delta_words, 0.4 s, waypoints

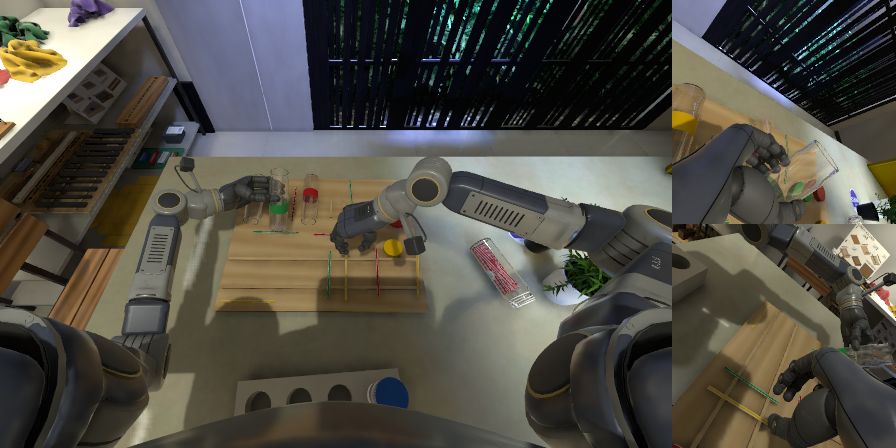R 40 528 274, 1 100 -1, -100 1 3, 21, tips 15 29 125, 24 64 125, 6 65 125, -10 40 66, -22 39 60. L -149 513 423, 99 12 -11, -6 -35 -94, 41, tips 16 -18 124, 20 -74 125, 4 -74 125, -13 -74 121, -27 -71 110. Base. Head 0 57. Camera 669, 0 84 54, 100 0 0

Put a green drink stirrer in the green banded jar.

R left 60 down 74 near 5 tipaway 0t500500500i500500500m500500499r500500500l500500500 L left 17 down 9 near 6 tipnear 9 ccw 10 tipright 6 close 15t499462487i499520495m501512497r501504499l500502500 B500500500 E500499
